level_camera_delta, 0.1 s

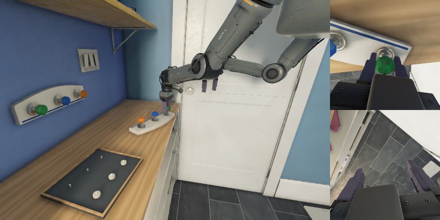R 314 247 1075, 0 100 0, 83 0 56, 94. L 15 350 942, 0 100 0, 49 0 87, 37. Base. Camera 405, 1 35 94, 100 -2 0

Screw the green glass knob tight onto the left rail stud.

R500500500 L500503498500553500491 B500500500
